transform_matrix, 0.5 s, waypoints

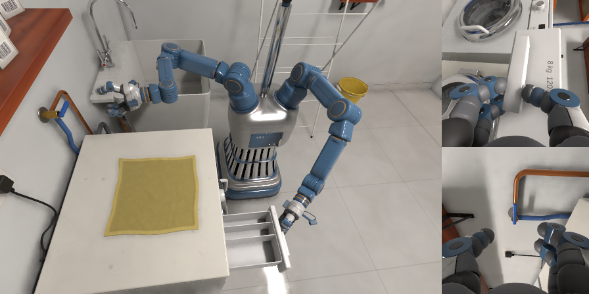R 266 -701 1048, 17 -98 1, 2 0 -100, 59, tips 0 -42 116, 15 40 117, -15 40 117. L 702 -90 759, 65 -72 -26, 20 -18 96, 15, tips 0 20 108, 14 -20 110, -18 -14 113. Camera 936 -390 1615, -59 10 -80, 12 99 4
right matrix: -0.984 0.019 0.175 0.266 -0.175 -0.002 -0.985 -0.701 -0.018 -1.000 0.006 1.048; gripper: 0.059; thumb: 0.000 -0.042 0.116; index: 0.015 0.040 0.117; middle: -0.015 0.040 0.117
left matrix: 0.737 0.198 0.646 0.702 0.675 -0.177 -0.716 -0.090 -0.028 0.964 -0.264 0.759; gripper: 0.015; thumb: 0.000 0.020 0.108; index: 0.014 -0.020 0.110; middle: -0.018 -0.014 0.113

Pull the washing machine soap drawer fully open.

right matrix: -0.984 0.019 0.174 0.265 -0.175 -0.005 -0.985 -0.700 -0.018 -1.000 0.009 1.049; gripper: 0.060; thumb: 0.000 -0.043 0.116; index: 0.015 0.041 0.117
left matrix: 0.737 0.207 0.643 0.700 0.675 -0.186 -0.714 -0.084 -0.028 0.960 -0.277 0.753; gripper: 0.046; thumb: 0.000 0.035 0.108; index: 0.015 -0.034 0.109; middle: -0.016 -0.036 0.108
